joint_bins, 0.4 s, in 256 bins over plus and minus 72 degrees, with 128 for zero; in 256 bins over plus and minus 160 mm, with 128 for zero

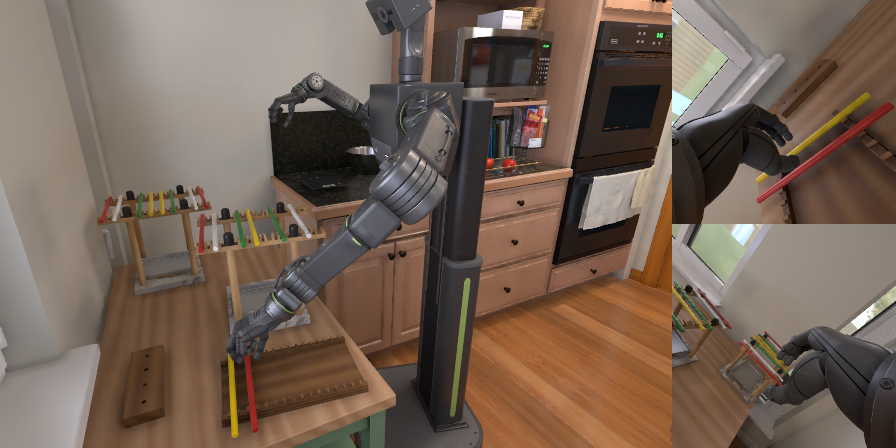R joints 132 113 -103 124 107 -62 -15, 392 -389 491, 34 18 -92, 81 44 39, 38, tips 12 13 105, 20 64 106, 5 65 106, -8 34 56, -18 33 50. L joints 67 62 -116 95 -3 -36 109, 507 356 89, 15 2 -99, -98 -12 -16, 21, tips 13 -23 105, 19 -56 106, 5 -56 105, -8 -34 55, -18 -33 50. Torso joints 838. Base. Camera 424 1023 614, -15 -93 -35, -99 17 -2

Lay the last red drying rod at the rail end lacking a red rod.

128 128 128 128 128 128 128 121 128 128 128 128 128 128 128 128 128 128 128 128 128 128 128 128 126 126 125 125 129 132 67 128 128 128 128 128 128 128 128 128 128 128 128 128 128 128 129 128 128 128
